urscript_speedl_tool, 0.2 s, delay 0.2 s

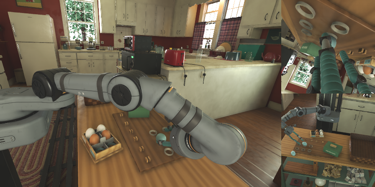R 121 369 471, -20 59 78, -12 77 -62, 54. Base. Camera 434, 1 35 94, 100 -4 0

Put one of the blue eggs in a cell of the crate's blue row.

speedl(in_tool([-0.003, 0.003, 0.035, 0.00, 0.00, 0.00]), a=5)
rq_move(174)
set_base([0.000, 0.000, 0.00])
